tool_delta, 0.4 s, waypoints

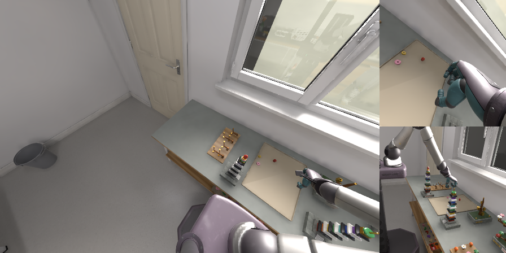R 603 737 182, 1 100 0, 63 -1 77, 21, tips 16 21 107, 17 72 108, 6 44 74, -10 40 66, -21 39 59. Base. Camera 932, 0 80 60, 100 0 0

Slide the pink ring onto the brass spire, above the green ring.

R644556604501501485499t500500500i500500500m500500500r500500500l500500500 B500500500
